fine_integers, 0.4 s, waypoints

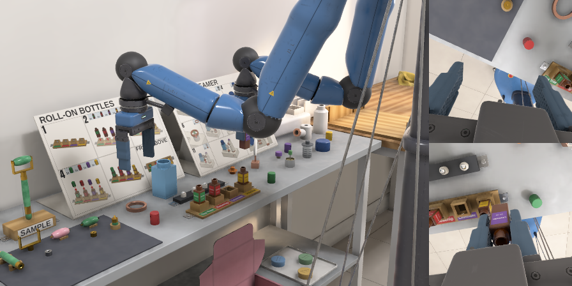R 416 -101 165, 2 0 -100, -29 -96 0, 27. L 522 309 207, 0 0 -100, 0 -100 0, 94. Base. Camera -252 1427 681, 43 -85 -31, -90 -45 -1
41607,-10127,16486,31081,-4547,280,2689,52224,30912,20688,-31408,-2,9,9400,0,0,0

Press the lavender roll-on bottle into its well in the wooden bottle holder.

41893,-888,11614,31123,-4415,50,0,52232,30916,20677,-31416,-1,4,9400,-5,-5,1
